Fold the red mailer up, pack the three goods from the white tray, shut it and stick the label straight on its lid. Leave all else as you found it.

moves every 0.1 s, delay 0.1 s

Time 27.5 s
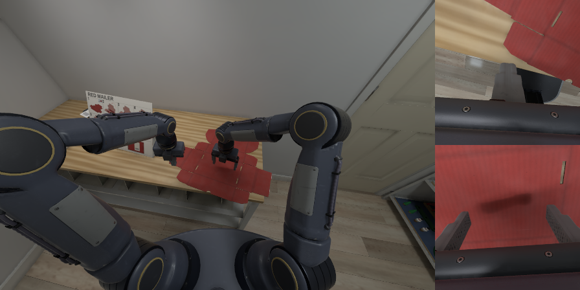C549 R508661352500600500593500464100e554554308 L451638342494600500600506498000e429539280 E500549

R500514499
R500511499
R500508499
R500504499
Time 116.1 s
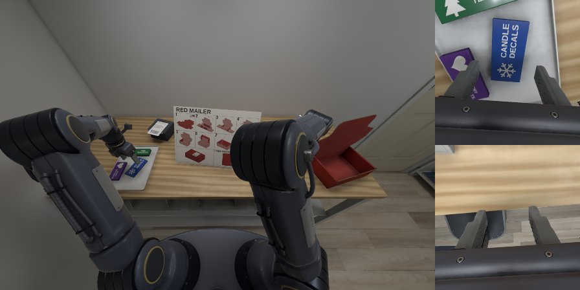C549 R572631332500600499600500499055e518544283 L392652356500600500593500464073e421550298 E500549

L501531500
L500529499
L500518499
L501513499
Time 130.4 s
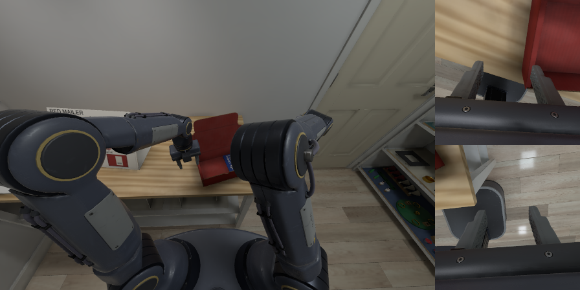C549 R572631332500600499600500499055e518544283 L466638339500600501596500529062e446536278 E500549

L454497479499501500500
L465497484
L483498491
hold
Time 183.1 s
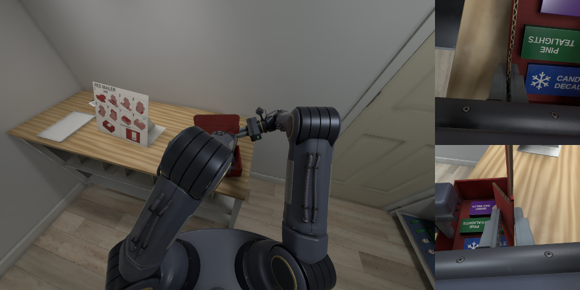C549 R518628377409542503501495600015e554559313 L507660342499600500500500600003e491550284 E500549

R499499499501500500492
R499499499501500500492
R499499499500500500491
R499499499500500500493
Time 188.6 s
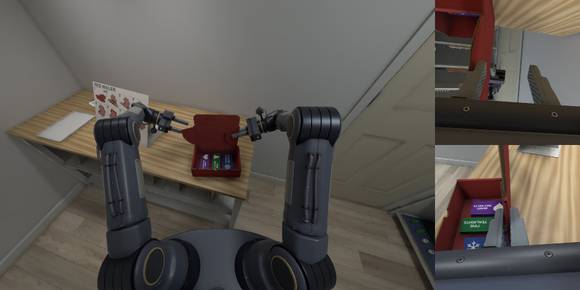C549 R518628377409542503501495600007e554558313 L461628389591542498503498600055e430572322 E500549

L503499478503501500500
L506500479503501500500
L509500480
L512501482501500500500
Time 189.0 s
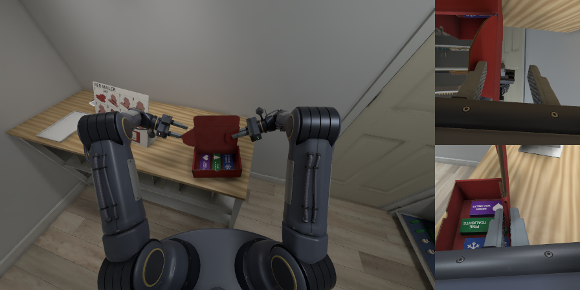C549 R518628376409542501499495600007e554559313 L462628381591542501503493600054e430564316 E500549

L516501486
L519500488
L520500494
L522499498499501500490
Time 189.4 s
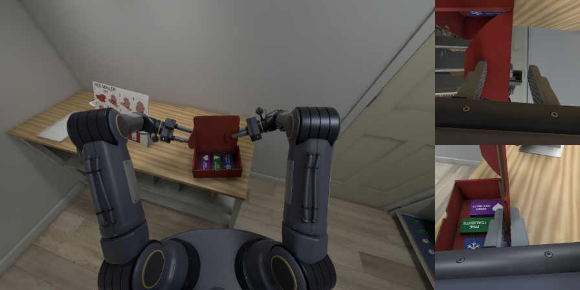C549 R518628376409542501499495600007e554559313 L468629375591542501502492600054e432559312 E500549

L522499502498501500500
L521498505498500500460
L518498507497499500460
L515498507497499500468e511504507
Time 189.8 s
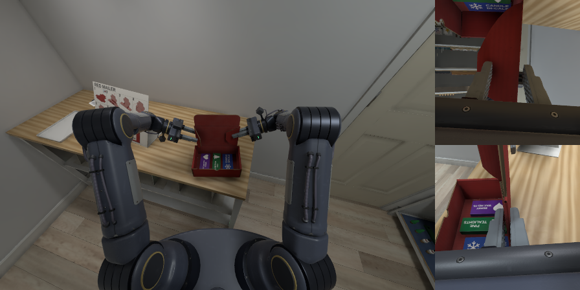C549 R518628377409542502500495600007e554559313 L477629376591542499503494600032e435559313 E500549

L510499503
hold
hold
hold
hold
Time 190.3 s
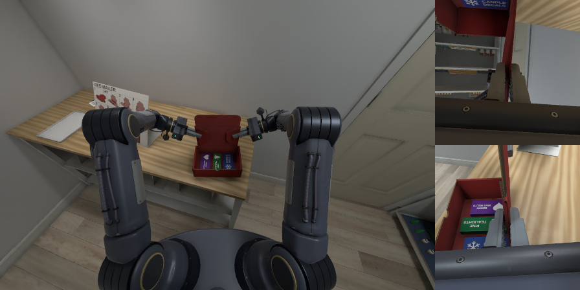C549 R519628377409542502500495600007e555559313 L480629378590543499503497600006e438560314 E500549

R496499499501500500540
R496499499501500500540
R496499499500500500540
R496499499500501500540
R496500499500501500540
R499500499501500500537
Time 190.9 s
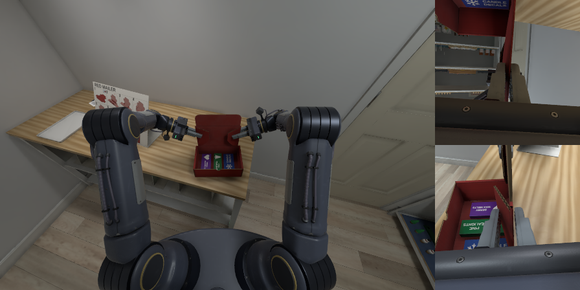C549 R518628377409542503501495600025e554559313 L481629378591543499503497600006e438560314 E500549

hold
hold
hold
hold
R504499497499501500494
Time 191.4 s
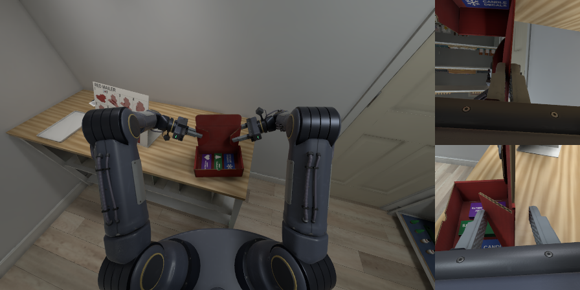C549 R518629377409542502500494600055e554559313 L481629378591543499502497600006e438559314 E500549

R513499494
R520499493499501500500
R523500493499501500510
R526493497500501499507
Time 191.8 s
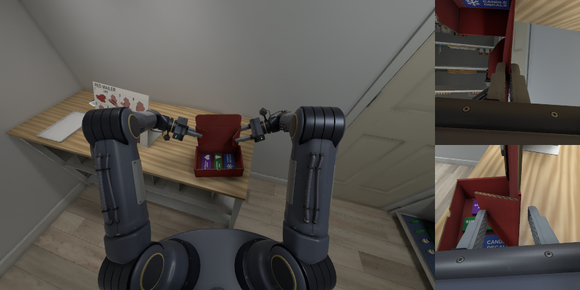C549 R523628375409542503501496600049e556558312 L481629378591542499502497600006e438559314 E500549

R532481502501501497500
R526473507503501493509
R511473514504502488500
R499474518505502484504
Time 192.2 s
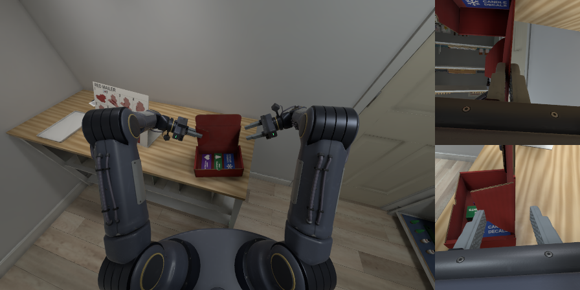C549 R534622376412547505503494600056e560556309 L480629378591542499502497600006e438559314 E500549

R496474521506502482500
R495474521507503482500
R495474521507503482500
R493475520506503482505
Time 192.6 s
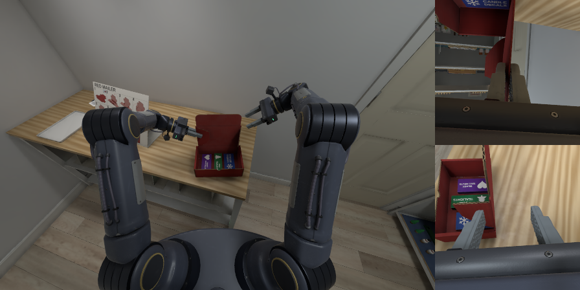C549 R534611385427567513504485599060e553551305 L481629378591542499502497600006e438559314 E500549

R492478518506503482500
R483480515506502485500
R469483510504501491500
R457489505502501495500
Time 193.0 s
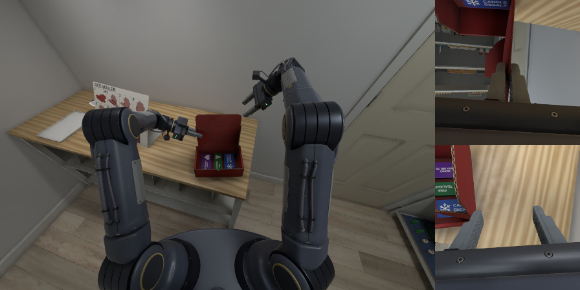C549 R529601393447582522502476597065e544550304 L481629378591542499502497600006e438559314 E500549

R451494500
R447496497
R446497496
R456498491
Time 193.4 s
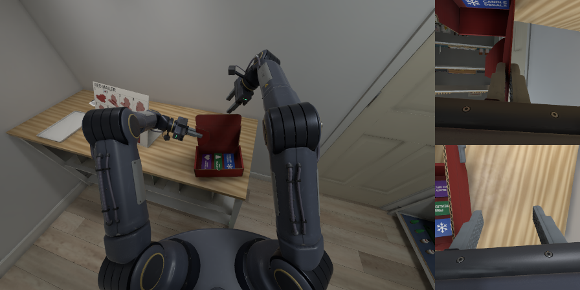C549 R509598395451584523502474597065e534551303 L481629378591542499502497600006e438559314 E500549

R475499483
R491500478499500500500
R496502476497500500500
R497506476495500500500
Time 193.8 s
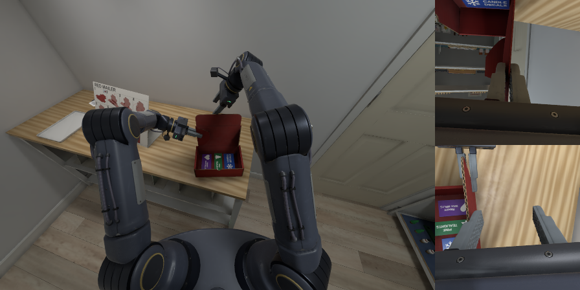C549 R496598389451584523502475597065e528548297 L481629378591542499502497600006e438559314 E500549

R498512477493500500500
R499518480492500501500
R499523483492500500500
R500526487492499500500
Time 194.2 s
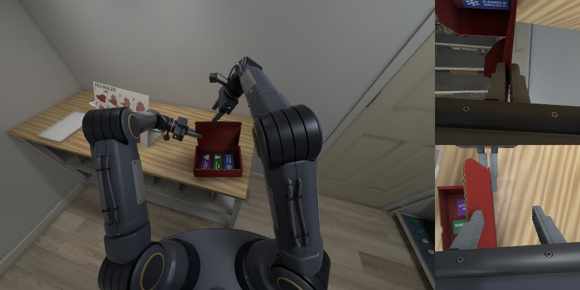C549 R495602381450585516502483599064e527546293 L480629378590543498504496600006e438560315 E500549

R500528489492499500500
R500525490491500500510 L501499498502499500500
R500519490490500500500 L501500494508499500500
R500517487491500500505 L501500491511499500500
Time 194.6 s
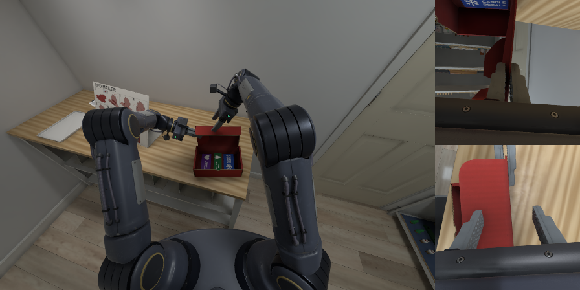C549 R495611376450586504502496600064e526548295 L481629377591542499503495600006e438559314 E500549

R500519482494500500500 L501501490512499500500
R500520477498500500478 L501501490512499500500
R500520475 L501502490512500500500
R500519476502500499491 L501502491513500500500
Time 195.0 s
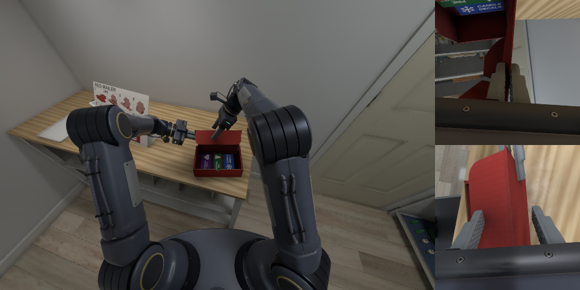C549 R495619369449586496502505600055e526548295 L480629374591542507503477597006e436555309 E500549

R501517480506500499500 L501503491513500500500
R501516483509500499496 L501503492512499499500
R501516485510500499500 L501503493512499499500
R501515487510499499500 L501503494512499499500
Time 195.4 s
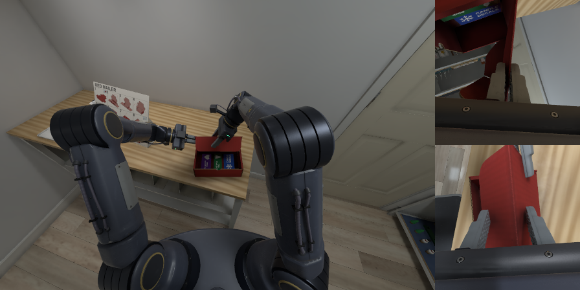C549 R495624362450586505502495600047e527543287 L481631370591539514504458591006e433553306 E500549

R501514489509499499500 L501503494511499499500
R501513490509500499500 L501503494511499499500
R501513491510500499500 L501504493512499499500
R501513491510500499500 L500504493512499499500e498501499
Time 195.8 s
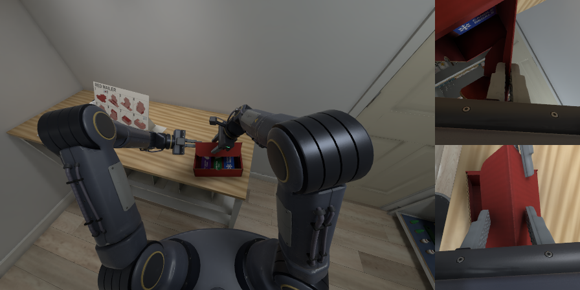C549 R495628358450584520502478598046e530539279 L481633367591535522504442581006e430552304 E500549

R501513491510500500500 L501505493511499499500e498502501
R501513492510499500500 L501505493511500499500
R501513492510500499500 L501506492512500499500
R500513493510500499500 L501506493512500499500
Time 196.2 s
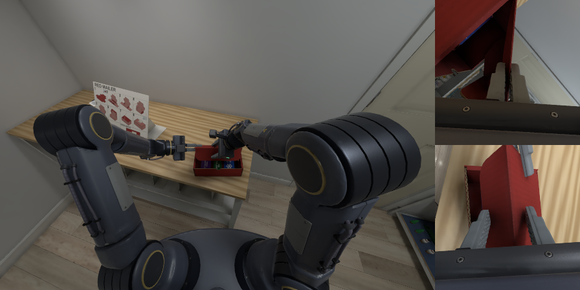C549 R494632354450580534502462593046e535536275 L480636364591530529503427568006e429552304 E500549

R500513494510500500500 L501506493511500499500
R500511495510500500500 L501506494510500499500
R501509496508500499500 L501505494508501499500
R500509495506499499500 L501504495507501499500
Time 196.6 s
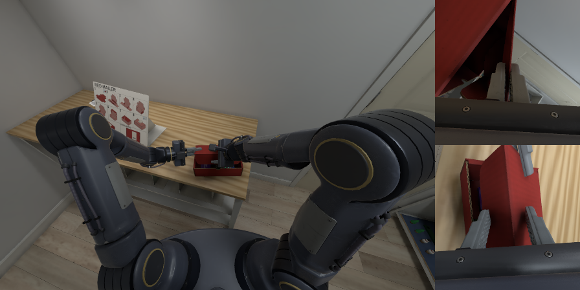C549 R494637352450573546502448585046e545536276 L480639362591524534502416554006e426555306 E500549

R500510495506499500500 L501505495508501499500
R500512495508499500500 L501506494510501499500
R500510497509500499500 L501506495509500499500
R500506499506500499500 L501503496505500499500
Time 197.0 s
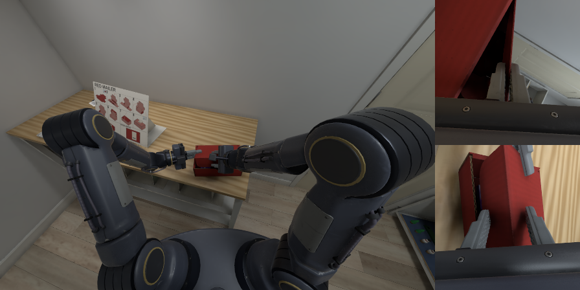C549 R494641350450568554501439579046e540536277 L480641360591519537502409541006e424558309 E500549

R500502500503500500500
R501500500
hold
hold
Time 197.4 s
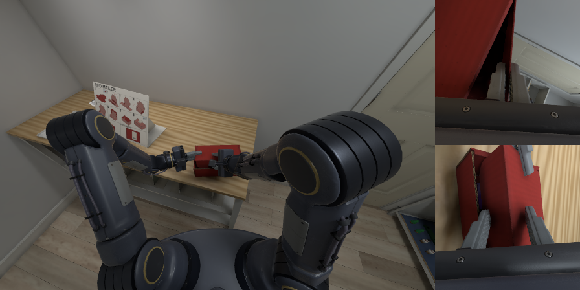C549 R495642350451565558501434575045e533537276 L480642360591517538502407537006e424559310 E500549

R500502497492499500507
R501502495486498500515 L501499499499501500510
R503502496487499500500 L502499499499501499503
R504500499491500500500
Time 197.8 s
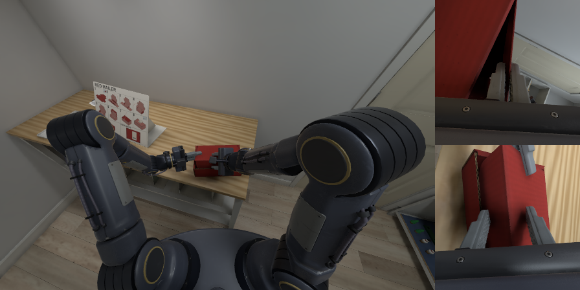C549 R494643349450571550500443582054e543537279 L480643360591517538502407537006e424559310 E500549

R501498500493499501500
R502499499493499500500e500500502 L499500498499500500510
R501500497495500499500
L498500498500500500500
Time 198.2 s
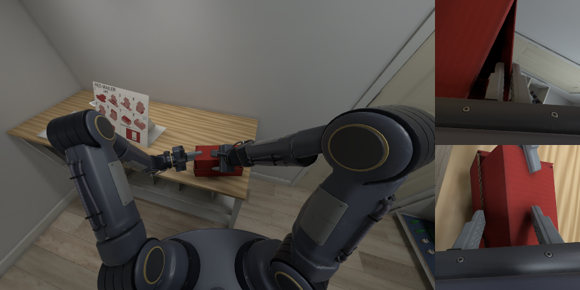C549 R495642349449576540499453588060e552538282 L480642359591517537502407537008e424559310 E500549

R501501499499500500500 L491498495
L484496492
L479495491
R501501498499500500507 L479495491
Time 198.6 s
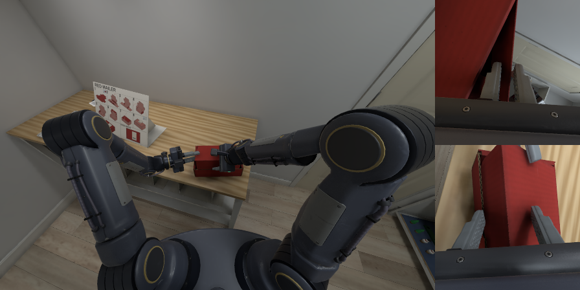C549 R495642348450577539499454589060e551537282 L476642357591517537502407538016e422559308 E500549

R501505495497500500500 L479495490
R500511492494500500509 L480495490
R500513492492500500500 L479489490
R500513493492500500500 L476482489e497489483
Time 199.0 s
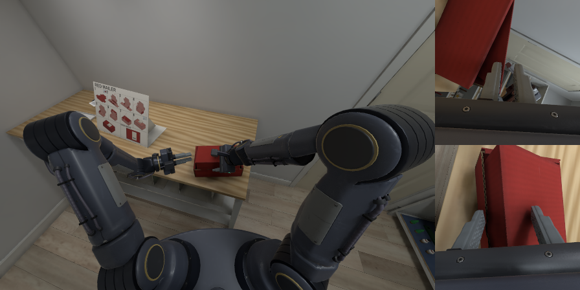C549 R496645347450579536499458591061e549538283 L467640354591517538502407538016e418557305 E500549

R501513495495500500500 L476478489
R501512497 L478479490
R501510499499500500500 L486486493
R501510499
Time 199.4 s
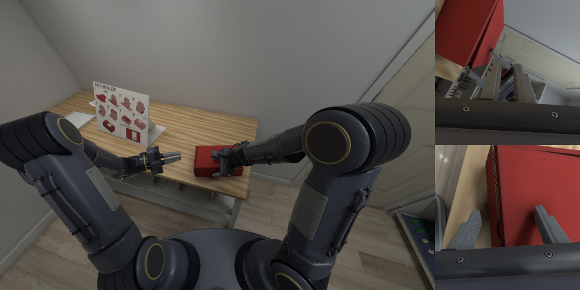C549 R495650345450581530499465594070e546539286 L457632350591517538502407538016e416551296 E500549

R501506499
hold
hold
hold
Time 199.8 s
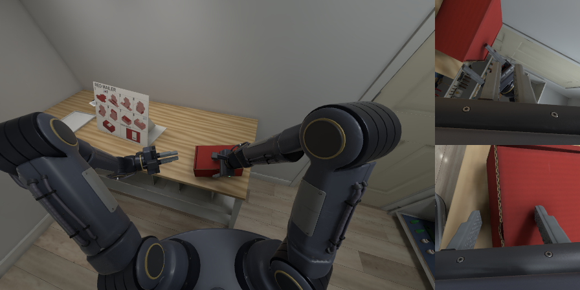C549 R495652345449581530499465594070e547540289 L455631349591517537502407538016e416551295 E500549

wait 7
L502499499
hold
hold
hold
R507485500495503498485 L498497500503498506505
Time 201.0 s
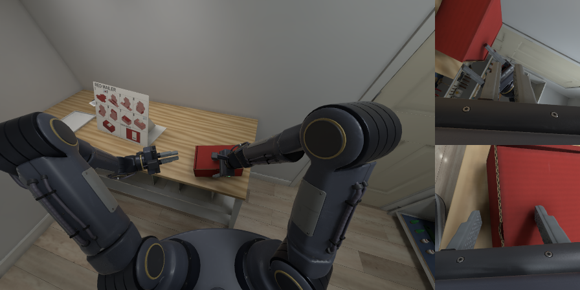C549 R496652345449581530499465594070e547540289 L456631349591517537502407538016e416551295 E500549

R515469501490506497471 L495495501506496512510
R530467501487508496500 L494493499508495515500
R546478503487508496466 L494494500509495515514
R554485506488507496500 L494494502508495515500
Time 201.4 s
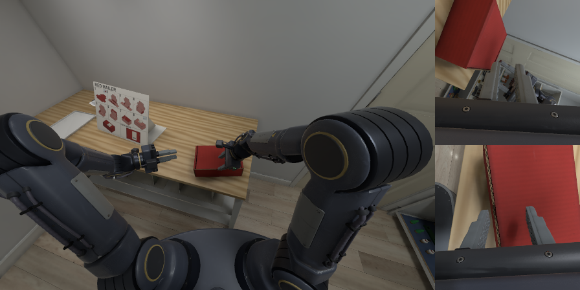C549 R505642346455587522506479598040e542537279 L454629350585528545516406529025e418546288 E500549

R556486506488507496481 L494494502508494516500
R554486505488508496500e509501506 L497496500505496511500
R555486505487508496486 L499498499
R554487506488507497500
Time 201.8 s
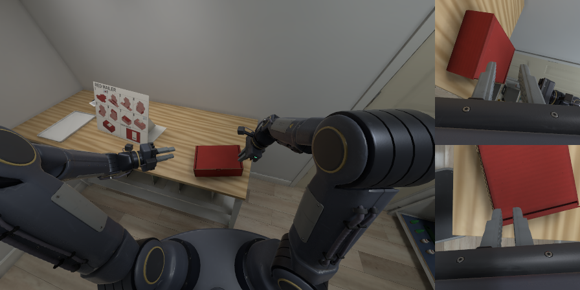C549 R528636349462592510516496599007e545536279 L451627350576538553531407522030e419541277 E500549

R554487506488507497500
R537491503492505497500e497506514 L500499499501500500500
R515496500e494503507
hold
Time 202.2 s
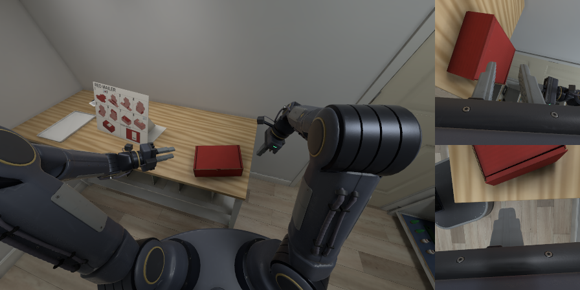C549 R546632350466594500525509597000e546538284 L451627350576538553531407522030e419541276 E500549

R499499499500500500500
R500500499 L501499499
L501499499
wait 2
R501500499
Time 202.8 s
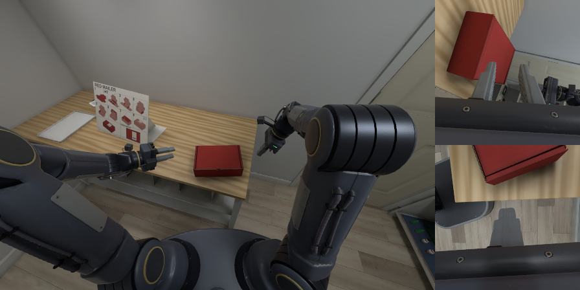C549 R546632350466594500525509597000e546539285 L451627350576538553531407521030e419541276 E500549

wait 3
B500502500
B501507499
B501513498
B502519497
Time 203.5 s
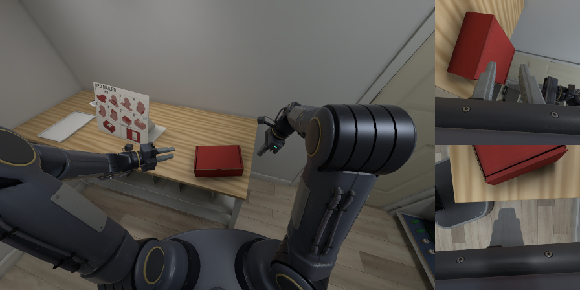C549 R546632350466594500525509597000e545539285 L451627350576538553531407521030e418541276 E500549

B502524495
B503530494
B504535494
B504541493
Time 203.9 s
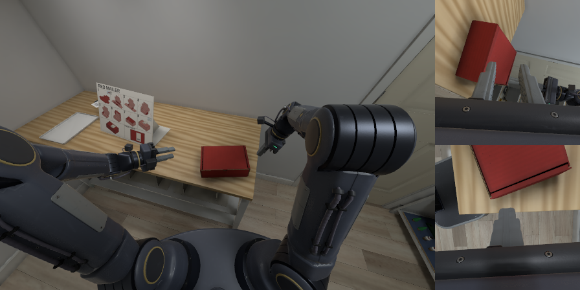C549 R546632350466594500525509597000e545539285 L451627350576538553531407522030e419541276 E500549

B505546492
B505549492
B505553491
B506558490
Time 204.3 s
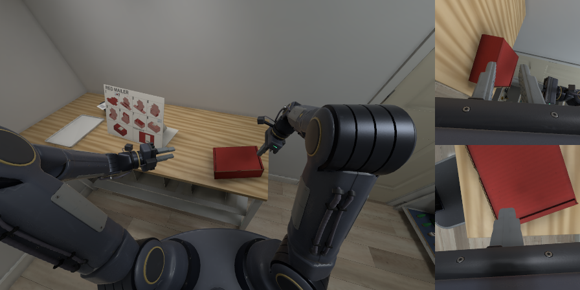C549 R546632350466594500525509597000e546539285 L451627350576538553531407522030e419541276 E500549

B507561489
B507564489
B507567488
B507570488
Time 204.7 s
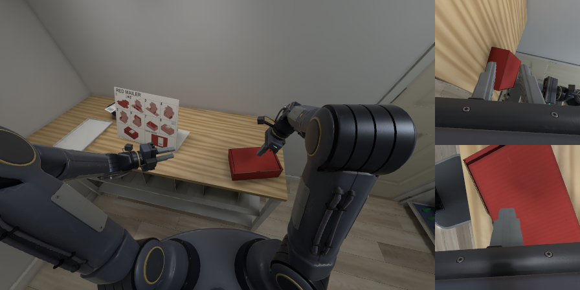C549 R546632350466594500525509597000e546539285 L451627350576538553531407522030e419541276 E500549

B508572487
B508573487
B508574487
B507572488
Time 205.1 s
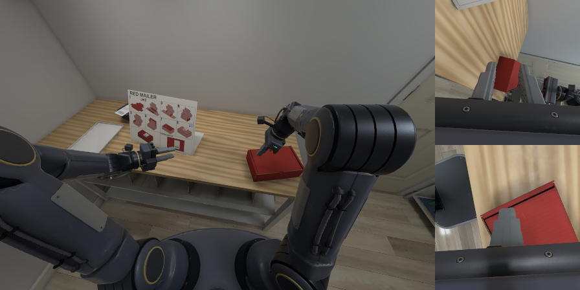C549 R546632350466594500525509597000e545539285 L451627350576538553531407522030e419541276 E500549

B507572488
B508572487
B508571487
B508570488
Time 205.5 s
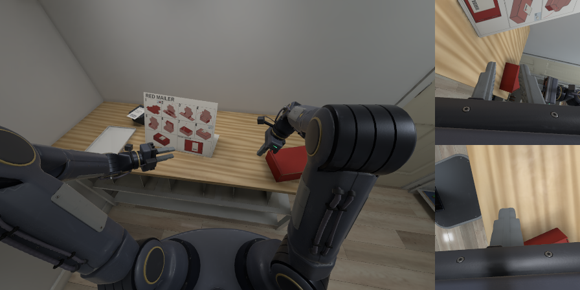C549 R546632350466594500525509597000e546539285 L451627350576538553531407521030e419541276 E500549

B507567489
B507566489
B506564489
B506560489
